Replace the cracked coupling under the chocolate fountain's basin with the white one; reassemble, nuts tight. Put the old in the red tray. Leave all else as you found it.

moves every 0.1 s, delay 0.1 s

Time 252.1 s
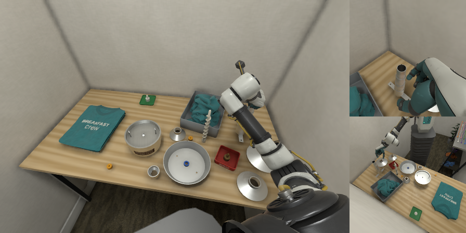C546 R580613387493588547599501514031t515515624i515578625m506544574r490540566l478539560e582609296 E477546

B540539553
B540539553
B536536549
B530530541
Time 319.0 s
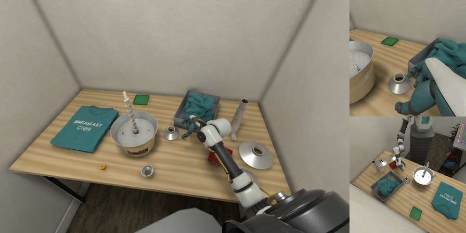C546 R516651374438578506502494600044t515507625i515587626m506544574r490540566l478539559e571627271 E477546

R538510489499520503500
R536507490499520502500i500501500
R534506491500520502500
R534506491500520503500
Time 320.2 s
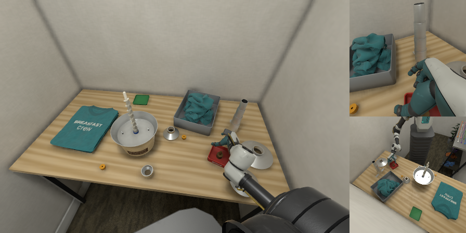C546 R562659369455572553576499565050t515503624i515591625m506544574r490540566l478539560e594615253 E477546

R544494523503520502500
R545493525504520502500
R544493525504520502500
R543493523504519502500
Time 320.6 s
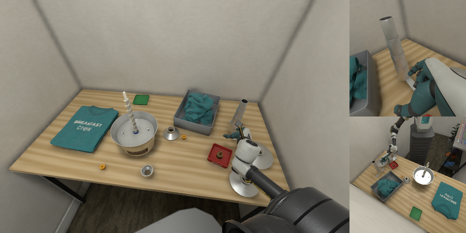C546 R579657378467568566589499546050t515503624i515591625m506544574r490540566l478539560e596613259 E477546

R539493521503518502500
R530495516502514501500
R519496511502510501500
R509497505
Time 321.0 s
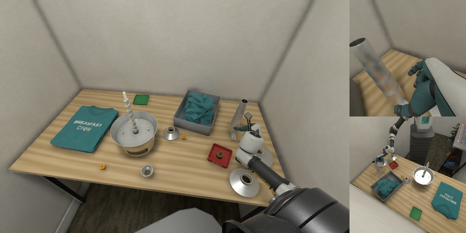C546 R594655386481565574597500525050t515503624i515591625m506544574r490540566l478539560e596612266 E477546

hold
R499498500
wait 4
R499499501
hold
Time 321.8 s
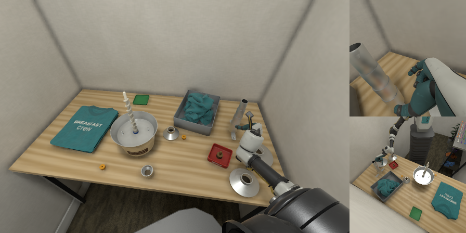C546 R596655387483564575597500522050t515503624i515591625m506544574r490540566l478539560e595613268 E477546

R499498501
hold
hold
R498502504
R496506509
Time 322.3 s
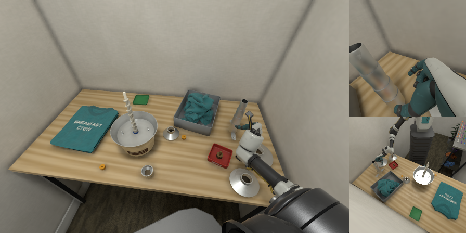C546 R596655387483564575597500522050t515503624i515591625m506544574r490540566l478539560e595613268 E477546

R494512515
R493515520
R493517522
R493516522t500502500i500499500
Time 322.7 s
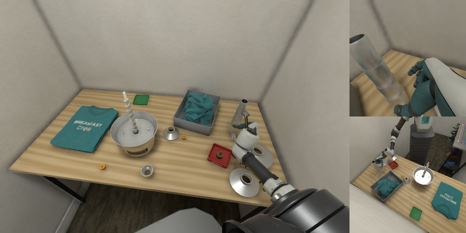C546 R594660394483564575597500522050t515503624i515591625m506544574r490540566l478539560e584619275 E477546

R494514519t500510501i501491501m500500499r500500499l501500499
R495511515t500503500i500496500m500500501r500499500l501500500
R496508510t500511500i500490500m500500499r500500499l500500499
R497505506t500498500i500502500m500500501r500500501l500500501
